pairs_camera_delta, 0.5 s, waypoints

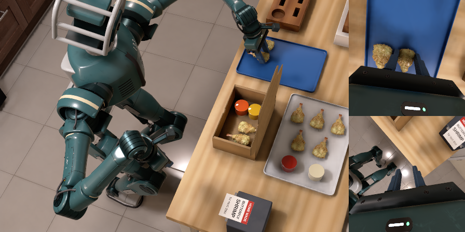R -28 130 1516, 39 26 88, 61 65 -46, 30. L 340 -229 1907, 42 59 69, -42 80 -43, 40. Base. Camera 1563, -11 -51 -85

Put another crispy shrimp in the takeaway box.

L: position x=-5 y=-15 z=-40 grip=-3
